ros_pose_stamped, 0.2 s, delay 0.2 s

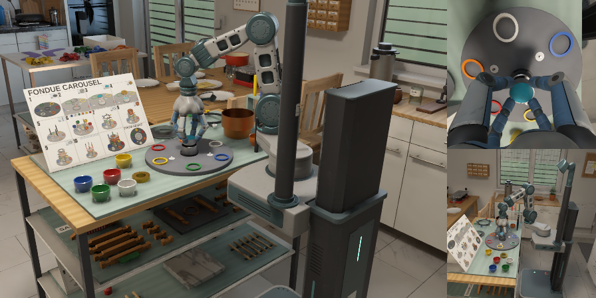R 455 111 96, 0 0 -100, -50 87 1, 45, tips 0 -31 157, 32 0 157, 0 33 157, -32 0 157. Base. Camera -762 990 673, 70 -60 -39, -65 -76 1
pose: {position: {x: 0.4553, y: 0.1108, z: 0.0959}, orientation: {x: 0.258, y: -0.966, z: -0.002, w: 0.001}}
gripper: {position: 0.0447}
thumb: {thumb_x: 0.0000, thumb_y: -0.0310, thumb_z: 0.1570}
index: {index_x: 0.0322, index_y: 0.0000, index_z: 0.1570}
middle: {middle_x: 0.0000, middle_y: 0.0327, middle_z: 0.1574}
ring: {ring_x: -0.0318, ring_y: 0.0000, ring_z: 0.1572}
base: {forward: 0.0000, left: 0.0000, turn_left: 0.000}

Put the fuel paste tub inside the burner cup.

pose: {position: {x: 0.4556, y: 0.1113, z: 0.0925}, orientation: {x: 0.257, y: -0.966, z: -0.002, w: 0.001}}
gripper: {position: 0.0301}
thumb: {thumb_x: 0.0000, thumb_y: -0.0229, thumb_z: 0.1544}
index: {index_x: 0.0216, index_y: 0.0000, index_z: 0.1529}
middle: {middle_x: 0.0000, middle_y: 0.0195, middle_z: 0.1521}
ring: {ring_x: -0.0201, ring_y: 0.0000, ring_z: 0.1524}
